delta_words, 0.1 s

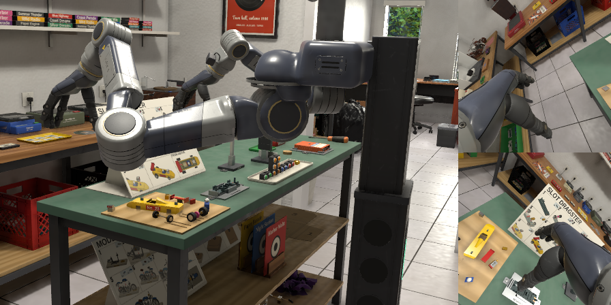R -94 235 1564, 0 100 0, -93 0 37, 96, tips 15 -12 123, 21 106 124, 4 106 125, -13 107 122, -28 104 102. L -355 223 1263, 0 100 0, 93 0 -37, 96, tips 15 12 123, 21 -106 124, 4 -106 125, -13 -107 122, -28 -104 102. Base. Camera 499, 1 21 98, 100 -4 0

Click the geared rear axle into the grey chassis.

R right 0 tipaway 0 L away 1 B501490512
